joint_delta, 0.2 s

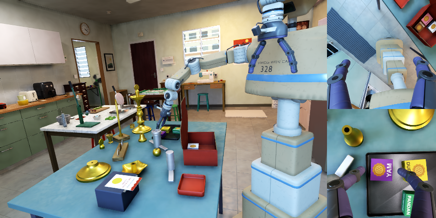R joints 83 48 -118 62 -50 -13 -109, 481 -561 874, 25 -34 -91, -80 -61 1, 67, tips 0 -42 146, 0 41 147. L joints 143 5 -120 85 -73 54 -106, 386 132 1232, 0 0 -100, 0 -100 0, 126, tips 0 75 146, 0 -74 147. Torso joints 585. Base. Camera 1018 524 1277, -46 -86 -23, -87 48 -9

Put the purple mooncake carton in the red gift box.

R494498500495506500500501t500499500i500501500 B500500500
